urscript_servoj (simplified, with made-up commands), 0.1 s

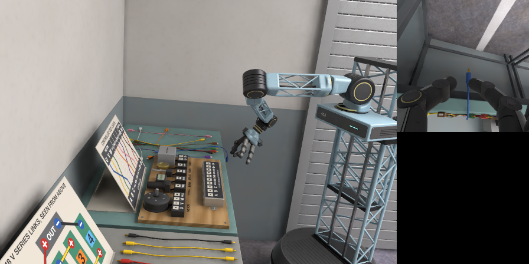R joints 15 88 -51 123 -41 -89 -55, 428 -443 785, 65 -9 -76, 13 99 0, 19, tips 0 -23 176, 30 124 157, 0 20 178, -30 125 157. Torso joints 631. Base. Camera 1521 1371 1612, -40 -86 -32, -92 39 8
servoj([0.2689, 1.5405, -0.8903, 2.1461, -0.7175, -1.5551, -0.9611])
rq_move(223)
set_thumb([0.000, -0.023, 0.176])
set_index([0.030, 0.124, 0.157])
set_middle([0.000, 0.020, 0.178])
set_ring([-0.030, 0.125, 0.157])
set_torso([0.631])
set_base([0.000, 0.000, 0.0000])

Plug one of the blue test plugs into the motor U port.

rq_move(214)
set_thumb([0.000, -0.025, 0.176])
set_middle([0.000, 0.022, 0.178])
set_base([0.000, 0.000, 0.0001])
